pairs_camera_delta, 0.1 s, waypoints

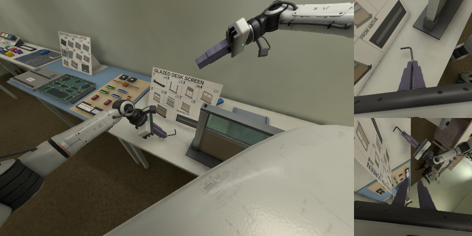R 91 -216 465, -85 41 34, -37 1 -93, 27. L -68 89 619, 49 48 73, 19 75 -63, 4. Base. Head -28 50. Camera 585, 0 -64 -77

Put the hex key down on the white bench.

R: position x=+0 y=+0 z=+0 rotation rx=+0.2 ry=-0.4 rz=-0.2 | L: position x=+0 y=+24 z=+25 rotation rx=+0.1 ry=-0.2 rz=+0.2 grip=-4 | base forward=+1 left=+0 turn_left=+0.0 | head pan=+0.2 tilt=+0.0
